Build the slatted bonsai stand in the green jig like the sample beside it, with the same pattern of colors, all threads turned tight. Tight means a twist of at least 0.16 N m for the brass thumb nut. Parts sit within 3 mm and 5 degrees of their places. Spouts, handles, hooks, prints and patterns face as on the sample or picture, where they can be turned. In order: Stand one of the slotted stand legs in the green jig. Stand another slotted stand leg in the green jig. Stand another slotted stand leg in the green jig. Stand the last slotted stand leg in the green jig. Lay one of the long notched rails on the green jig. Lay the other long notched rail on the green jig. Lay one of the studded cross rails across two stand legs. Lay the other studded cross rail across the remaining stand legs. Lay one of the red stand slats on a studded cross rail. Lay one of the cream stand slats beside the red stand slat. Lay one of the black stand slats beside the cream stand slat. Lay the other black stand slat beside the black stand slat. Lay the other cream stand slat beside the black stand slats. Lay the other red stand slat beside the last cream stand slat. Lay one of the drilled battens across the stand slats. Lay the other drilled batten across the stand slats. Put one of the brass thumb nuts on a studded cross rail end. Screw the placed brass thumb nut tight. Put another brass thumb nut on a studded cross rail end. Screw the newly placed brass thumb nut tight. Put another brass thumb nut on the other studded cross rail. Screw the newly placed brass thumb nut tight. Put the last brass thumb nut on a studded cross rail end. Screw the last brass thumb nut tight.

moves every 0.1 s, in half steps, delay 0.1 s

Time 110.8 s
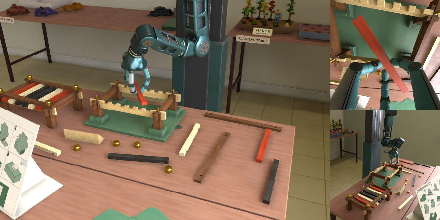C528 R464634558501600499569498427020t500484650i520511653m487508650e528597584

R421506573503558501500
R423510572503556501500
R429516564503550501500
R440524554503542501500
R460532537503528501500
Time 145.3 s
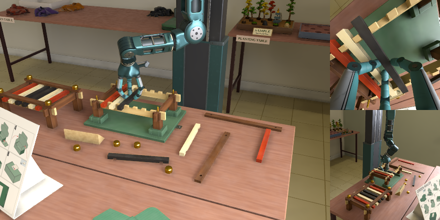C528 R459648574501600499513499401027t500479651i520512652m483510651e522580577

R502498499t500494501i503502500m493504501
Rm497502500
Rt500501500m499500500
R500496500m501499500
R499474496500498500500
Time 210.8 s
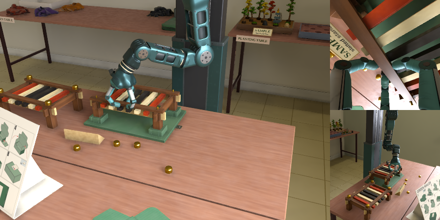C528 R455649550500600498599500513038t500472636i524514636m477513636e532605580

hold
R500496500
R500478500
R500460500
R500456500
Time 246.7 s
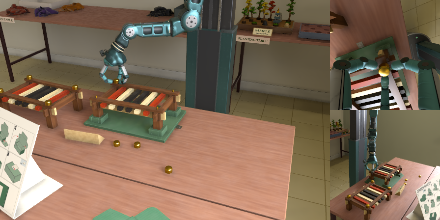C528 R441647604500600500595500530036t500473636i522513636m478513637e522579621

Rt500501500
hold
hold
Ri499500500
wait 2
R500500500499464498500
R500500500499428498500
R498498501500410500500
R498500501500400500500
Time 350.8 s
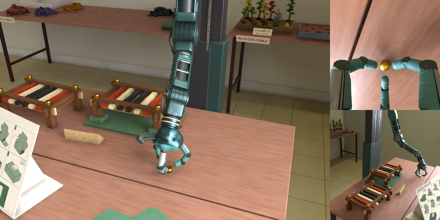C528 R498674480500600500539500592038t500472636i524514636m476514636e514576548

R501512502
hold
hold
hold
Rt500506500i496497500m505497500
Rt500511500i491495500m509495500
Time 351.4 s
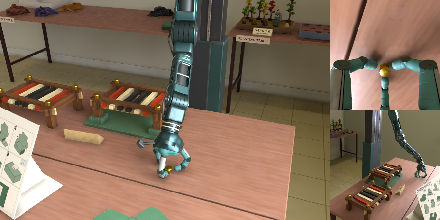C528 R498676480500600500539500592038t500472636i524514636m476514636e513575546

Rt500502500i498499499m502499499
Rt500499500i499500500m501500500
Rt500502500i497498500m503498500
Rt500503501i497498501
Rt500504500i496498500
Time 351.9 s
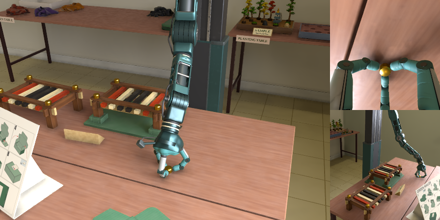C528 R498676480500600500539500592025t500479636i518510636m482510636e513575546

Rt500500499i499499499m501499499
Rt500502497i496497496m504497496
Rt500504497i493496495m507496495
Rm507496495
hold
hold
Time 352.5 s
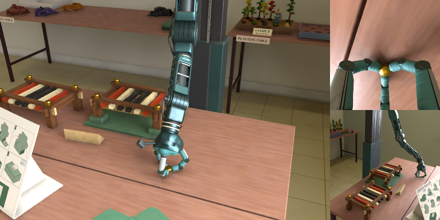C528 R498676481500600500539500592021t500481635i516509635m484509635e513575546

R499476498
R499454498
R501450502
R501458502
R501476502
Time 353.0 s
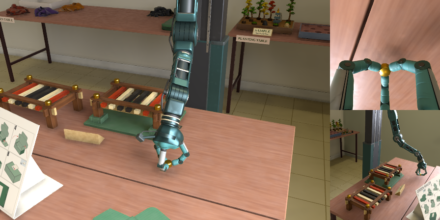C528 R498667481500600500539501592021t500481635i516509635m484509635e515578555

hold
hold
R501500497
hold
B495500500
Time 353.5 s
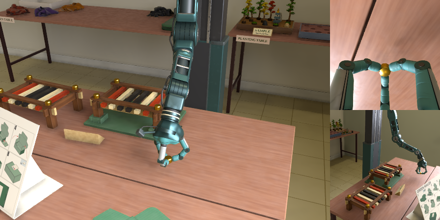C528 R499665480500600500539500592021t500481635i516509635m484509635e515578555

B485500500
B474500500
B465500500
B456500500
B448500501
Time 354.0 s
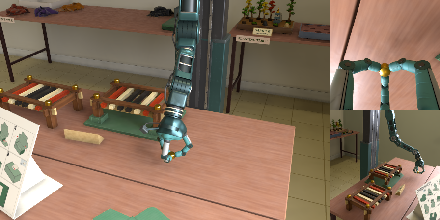C528 R502666489500600500539500592021t500481635i516509635m484509635e518578564

B442500501
B438500500
B434500500
B433500500
B433500501
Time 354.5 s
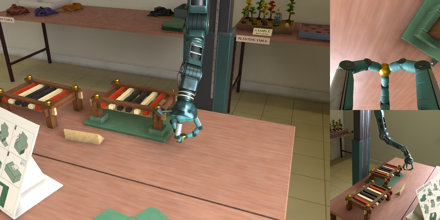C528 R514666519500600500538500592021t500481635i516509635m484509635e530578594

B434500501
B437500501
B443500500
B449500500
B457500500
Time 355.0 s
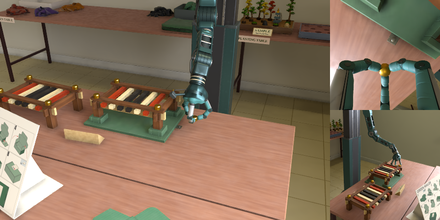C528 R527665552500600500538501592021t500481635i516509635m484509635e542578627

B465500500
B475500500
B485500500
hold
hold
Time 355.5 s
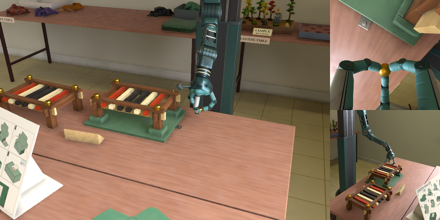C528 R533665569500600499538501592021t500481635i516509635m484509635e549578643

hold
hold
hold
hold
hold
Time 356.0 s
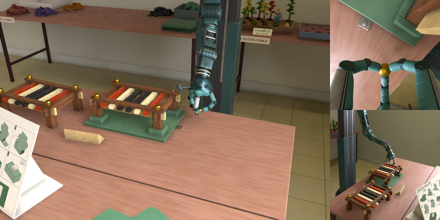C528 R532665568500600500538500592021t500481635i516509635m484509635e549578643

hold
hold
R498472501
R494442502500502500500
R481414506500506500500
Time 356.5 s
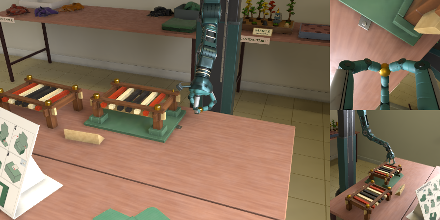C528 R532663568500600500538500592021t500481635i516509635m484509635e549578644

R463402515500512500500
R432418525502522499500
R407450531502532499500
R403478532502532499500
R417494530502528499500
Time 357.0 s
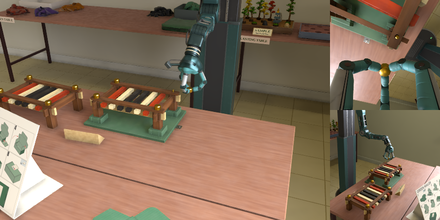C528 R516642574500600500556500583021t500481635i516509635m484509635e547580651

R440502522501520502500
R460506513501514502500
R481504506
hold
hold
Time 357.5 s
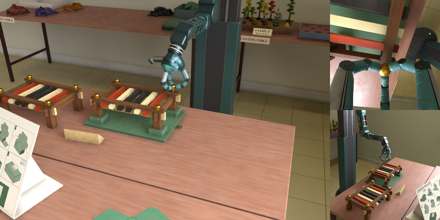C528 R504643578501600500567500575021t500481635i516509635m484509635e545579650

hold
hold
R503502501
R503504501
R500506500
R499506498
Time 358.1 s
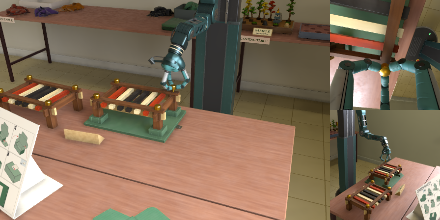C528 R504643578500600500566500575021t500481635i516509635m484509635e545579650

R500506500
R500506500
R500508500
R500508500
R500506500
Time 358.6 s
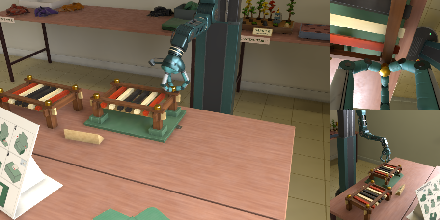C528 R504645578500600500566500575021t500481635i516509635m484509635e545579650

R500504500
hold
hold
R500500500500538500500
R500500500500578500500
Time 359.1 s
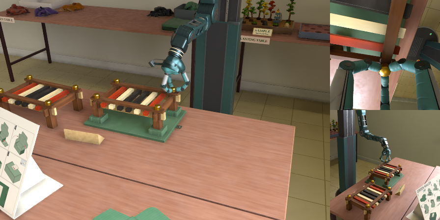C528 R504646578500600500574500567021t500481635i516509635m484509635e545579649

R500502500500596500500
R500500500500602500500
R500500500500606500500
R499500498501606502500
R499500498500606500500
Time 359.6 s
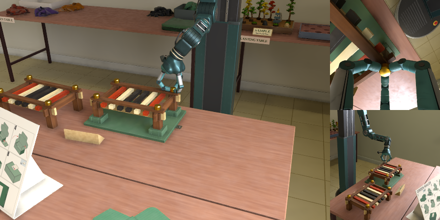C528 R504646578500600500599500489021t500481635i516509635m484509635e543577639

R499500498500606500500i494496496m506496497
R499500498500606500500
R499500498500604500500
R499500498499606498500
R499500498499606498500
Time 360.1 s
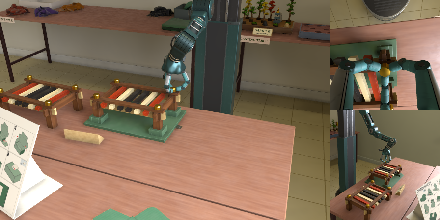C528 R504646578499600500536500407021t500481635i516509635m484509636e534566619

R499500498499606498500
R499500498499606498500
R500500500499606498500
R500500500497606499500
R500500500497606499500
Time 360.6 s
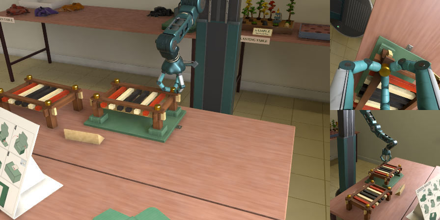C528 R504646578499600500450500414021t500481635i516509635m484509636e525560614

R500500500500606500500
R500500500500606500500
R500500500499606498500
R500500500497606499500
R500500500498604501500
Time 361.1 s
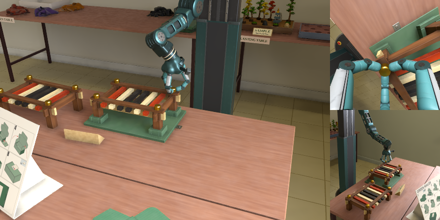C528 R504646578500600500400500496021t500481635i516509635m484509636e523566625

R500500500500604500500
R500500500500606500500
R500500500500606500500
R500500500498604501500
R500500500498604501500
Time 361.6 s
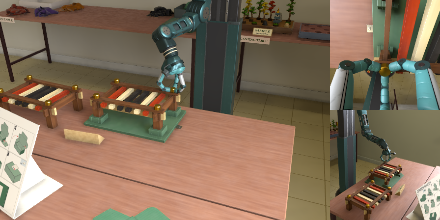C528 R504646578500600501442500581021t500481635i516509635m484509636e533576641

R500500500501604502500
R500500500500600500500
R502500499498594501500
R502500499498576501500
R500500500500540500500
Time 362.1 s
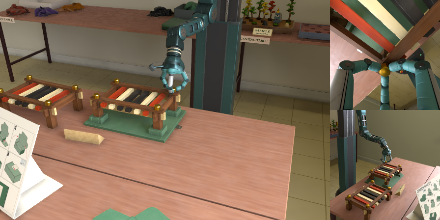C528 R504646578500600500534500594021t500481635i516509635m484509636e544579651

R500500500500512500500
hold
hold
R500500500500498500500t500502499i496497498m504497498
R500500500500496500500t500501500i499499500m501499500
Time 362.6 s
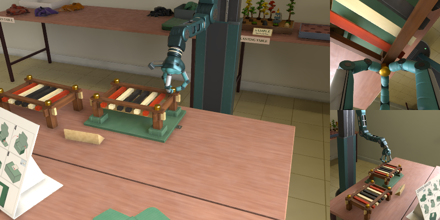C528 R504646578500600500538500592022t500481635i516510635m484509636e544579651

R500500500500494500500t500499500i501500500m499500500
R500500500500488500500t500498500i501501500m499501500
R500500500502460499500t500498499i502501499m498501499
R500500500502430499500t500497500m498501500
R500500500500412500500t500495500i504502500m495503500
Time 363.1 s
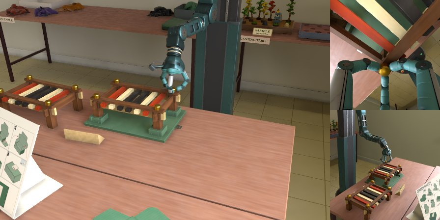C528 R504646578500600501509499600027t500478635i519511635m481511636e542579650

R500500500500402500500i504502501
R497500499500396500500t500497501
R497500499500394500500
R499498498499394498500
R499498498499396498500
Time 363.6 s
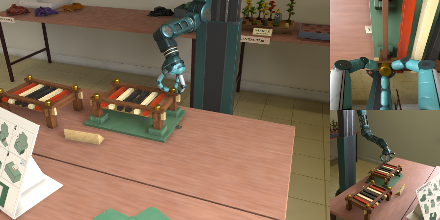C528 R504646578499600500431499572036t500473637i522513636m477513636e534576642

R499500498500396500500
R500500500502396499500
R500498500502396499500
R500498500500396500500
R500500500500394500500
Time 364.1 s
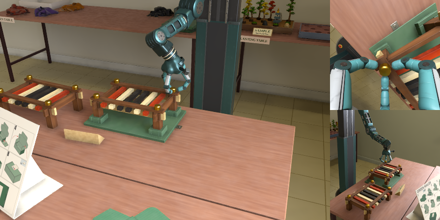C528 R504646578499600500402499482036t500473637i522513636m477513636e524567627

R499500498502396499500
R501498497502396499500
R502498499500396500500
R502500499500396500500
R502500499500396500500
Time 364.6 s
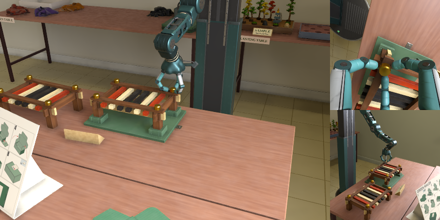C528 R504646578500600500470500405036t500473637i522513636m477513636e526560614

R500500500500396500500
R501500502501394502500
R502500499501394502500
R503500501500396500500
R501500502500396500500
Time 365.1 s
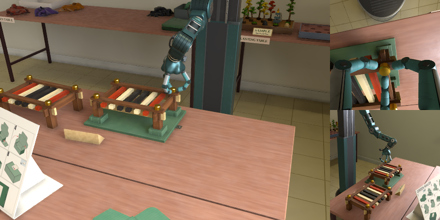C528 R504646578500600500563500422036t500473637i522513636m477513636e537569623

R501500502500396500500
R501500502500396500500
R501500502501396502500
R501500502499424503500
R500500500498466501500
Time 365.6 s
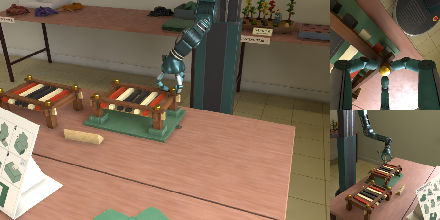C528 R504646578500600501600500497036t500473637i522513636m477513636e543576637

hold
R500502500500500500500
hold
R500500500
Rt500505500i497499500m503498500
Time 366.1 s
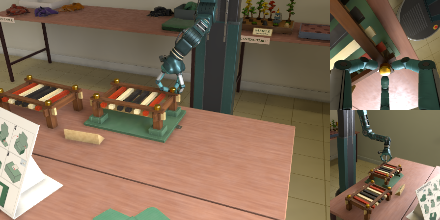C528 R504646578500600500600501505036t500473637i522513636m477513636e544577640

R500500500500502500500t500511500i493496500m507496500
R500500500500504500500t500509500i493496500m508496500
R500500500500506500500t500501499i498499499m502499499
R500500500500516500500t500501497i497498497m503498497
R502500499500552500500t500503496i495497495m505497495
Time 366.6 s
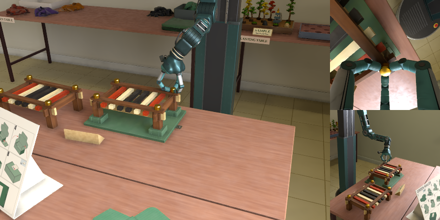C528 R504646578500600500600500498024t500480636i517510636m482510636e543577639

R502500499500586500500t500503498i496498497m504498497
R499500498500602500500t500504499i496498499
R499498498500606500500i496497499m504497498
R500498500500604500500t500504498i495497497m505497497
R500498500501604497500t500504498m506496497
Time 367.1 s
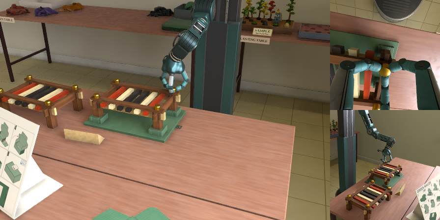C528 R504646578499600499561500421022t500481636i516509635m483510635e537569624

R499498498501606497500i495497497
R499498498500606500500
R500498500500604500500
R500498500500604500500
R500500500500604500500
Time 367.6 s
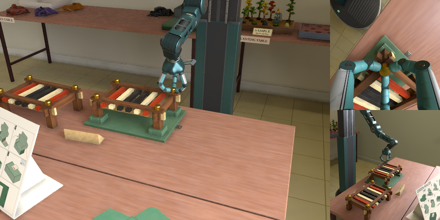C528 R504646578500600500476500403021t500481636i516509635m483510635e528561615

R498500501500604500500
R498500501498604501500
R500500500498606501500
R500500500499604498500
R500500500499604498500
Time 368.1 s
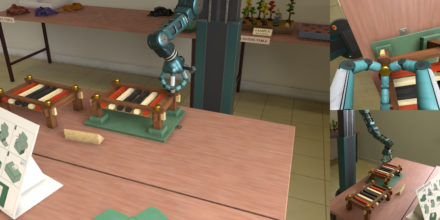C528 R504646578499600500406499466021t500482636i516509635m483510635e523563621

R500500500498604501500
R500500500498604501500
R501500502500604500500
R501500502500604500500
R500500500500604500500
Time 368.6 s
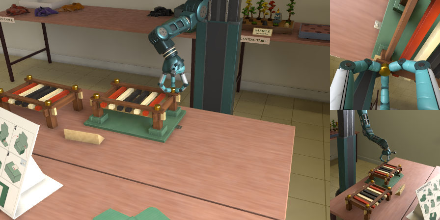C528 R504646578500600500419499559021t500482636i516509635m483510635e530573637

R501500502500604500500
R501500502501606502500
R501500502499604503500i495496497m505496496
R502500499498596501500i495496497m505495496
R502500499498588501500i495496497m505495496
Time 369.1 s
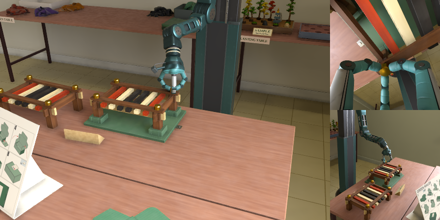C528 R504646578500600501504499600021t500482636i516509635m483510635e541579649

R499500498498562501500i495496496m505495496
Ri495496496m505495496
R500500500500506500500t500503499i497497498m503496498
Rt500502499i497497498m503497498
Ri497497498m503497498
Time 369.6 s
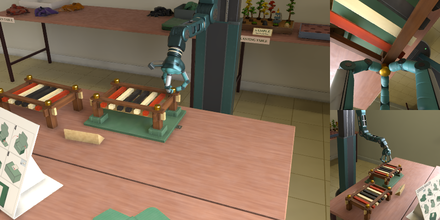C528 R504646578500600500539501592022t500481636i516509635m483510635e544579651

Ri497497498m503496497
Ri497497498m503496497
Ri497497498m503496498
R503500501i497497498m503496498
Ri497497498m503496498
Ri497497498m503496498
Ri497497498m503496498
Ri497497498m503496498
Rt500502499i498498498m502498498
R501500502502498499500t500501500i499499500m500499500
R500500500500496500500t500499500i501500500m499500500
R500500500500494500500t500498500i501501500m499501500
R501500502500484500500t500497500i502501500m498501500
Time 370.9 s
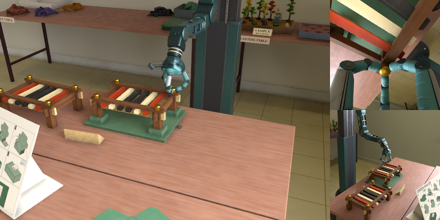C528 R504646578500600500538500593023t500481636i517510636m482510636e544579651

R500500500500454500500t500497500i502501500m498501500
R500500500500426500500t500494500i504502500m496502500
R499500498500408500500i504502500
R497500499500400500500t500497500
R497498499500396500500i502501501m498501501
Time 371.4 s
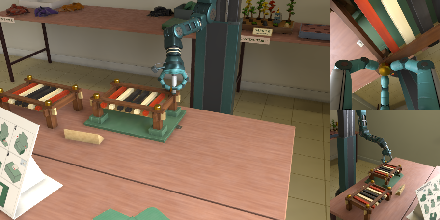C528 R504646578500600501488499599034t500474636i521512636m479512636e541579648

R497498499500396500500
R499498498500396500500
R499500498499394498500
R500500500501394497500
R500498500502396499500
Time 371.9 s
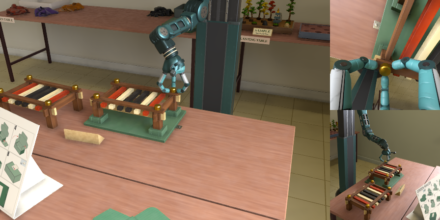C528 R504646578500600500407500536037t500473636i523513637m477513637e527571633

R499498498500396500500
R500500500500396500500
R502500499500396500500
R502498499502398499500
R499498498502398499500
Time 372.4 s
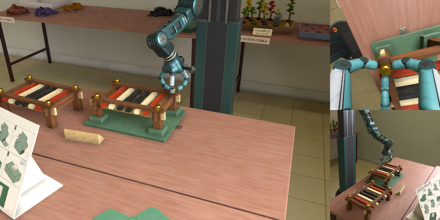C528 R504646578500600500418500443037t500473636i523513637m477513637e523561618

R499500498500396500500
R502500499500394500500
R502500499500396500500
R500500500501396502500
R501500502501396502500
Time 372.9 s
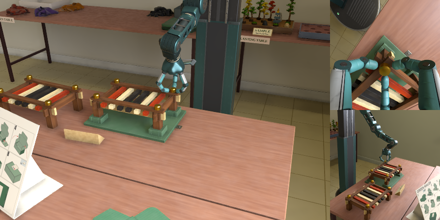C528 R504646578500600500492500400037t500473636i523513637m477513637e528561615

R503500501500396500500
R503500501500396500500
R501500502500396500500
R501500502500396500500
R501500502500396500500
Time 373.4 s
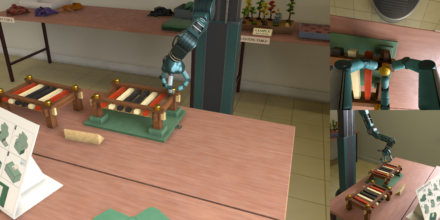C528 R504646578500600500579500438037t500473636i523513637m477513637e539571627

R501500502501400502500
R500500500499432503500
R500500500498474501500
hold
R500500500500500500500
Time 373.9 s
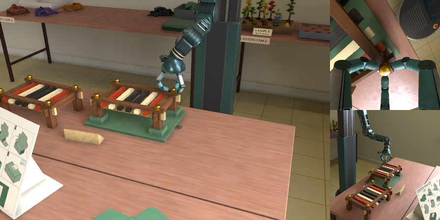C528 R504646578499600500600501504037t500473636i523513637m477513637e543577640

hold
Rt500503500i498499500m502499500
R501500502500502500500t500508500i494496500m506496500
R500502500500504500500t500512500i490494500m510494500
R500502500500506500500t500501499i497498498m503499498
